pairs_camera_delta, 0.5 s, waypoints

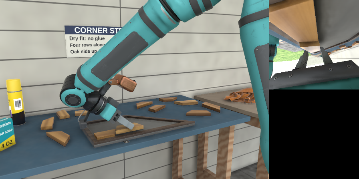R -27 122 786, 70 53 47, -45 -18 87, 42. Camera 325, -1 -98 -20

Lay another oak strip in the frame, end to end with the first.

position x=-1 y=+10 z=-1 grip=-12
